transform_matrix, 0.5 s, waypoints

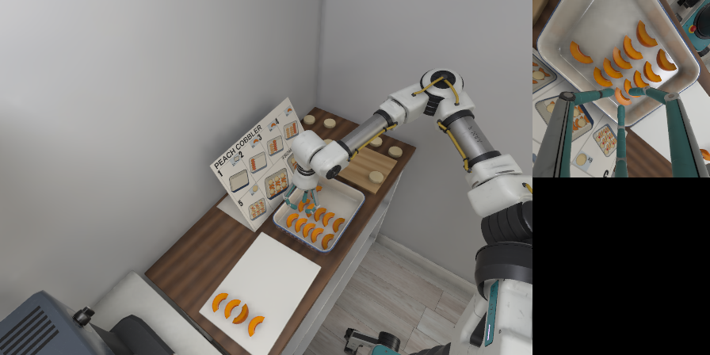R 544 -248 90, 6 -1 -100, -14 99 -2, 32, tips 0 -22 199, 20 12 199, -20 11 199. Base. Camera 301 315 989, 36 -53 -77, -87 -48 -7
matrix: -0.988 -0.143 0.060 0.544 -0.144 0.989 -0.013 -0.248 -0.058 -0.021 -0.998 0.090; gripper: 0.032; thumb: 0.000 -0.022 0.199; index: 0.020 0.012 0.199; middle: -0.020 0.011 0.199
base: 0.000 0.000 0.000

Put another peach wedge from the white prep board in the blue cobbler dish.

matrix: -0.993 -0.113 0.022 0.528 -0.113 0.994 -0.003 -0.022 -0.022 -0.006 -1.000 0.090; index: 0.020 0.011 0.199
